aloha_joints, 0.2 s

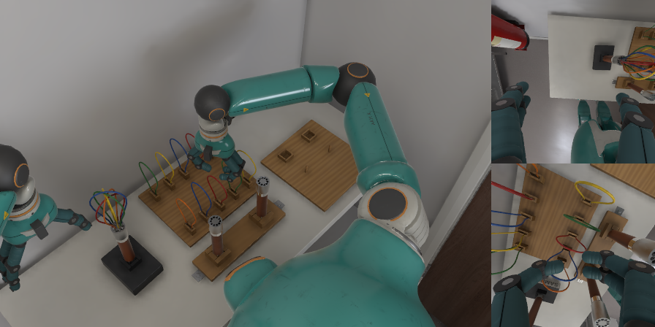R joints 83 64 -62 109 -89 92 38, 447 -194 168, 0 1 -100, -91 -42 -1, 24, tips 0 -21 130, 12 20 131, -12 20 130. L joints 113 71 -71 102 -67 102 -31, 430 209 352, 2 1 -100, 0 -100 -1, 126, tips 0 75 145, 12 -74 147, -12 -74 147. Torso joints 473. Base. Camera -105 275 1155, 42 -43 -80, -72 -70 0
[1.972, 1.244, -1.242, 1.788, -1.166, 1.780, -0.537, 1.00, 0.000, 0.075, 0.145, 0.012, -0.074, 0.147, -0.012, -0.074, 0.147, 1.457, 1.111, -1.088, 1.894, -1.545, 1.612, 0.666, 0.19, 0.000, -0.021, 0.130, 0.012, 0.020, 0.131, -0.012, 0.020, 0.130, 0.473, 0.000, 0.000, 0.000]

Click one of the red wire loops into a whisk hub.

[1.972, 1.244, -1.241, 1.788, -1.166, 1.780, -0.537, 1.00, 0.000, 0.075, 0.145, 0.012, -0.074, 0.147, -0.012, -0.074, 0.147, 1.451, 1.108, -1.092, 1.894, -1.553, 1.606, 0.657, 0.19, 0.000, -0.021, 0.130, 0.012, 0.020, 0.131, -0.012, 0.020, 0.130, 0.473, 0.000, 0.000, 0.000]
